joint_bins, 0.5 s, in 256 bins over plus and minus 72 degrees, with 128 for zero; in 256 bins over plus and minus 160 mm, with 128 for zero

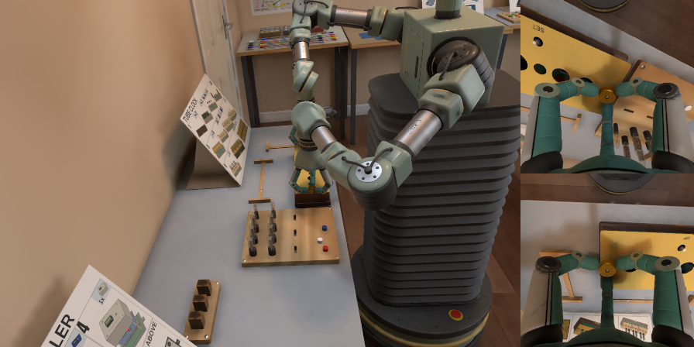R joints 105 16 -129 114 -107 62 -166, 416 -74 54, 0 0 -100, 47 88 0, 28, tips 0 -22 133, 19 11 132, -19 11 133. L joints 58 42 -65 119 -157 129 166, 418 197 54, 1 0 -100, -79 61 0, 27, tips 0 22 132, 19 -11 132, -19 -11 132. Torso joints 360. Base. Camera 441 1134 732, 11 -83 -54, -99 -6 -11

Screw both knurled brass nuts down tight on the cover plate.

128 128 128 128 128 128 128 9 128 131 125 123 125 124 133 125 124 128 128 128 128 128 128 128 9 128 125 126 123 131 125 132 131 124 128 128 128 128
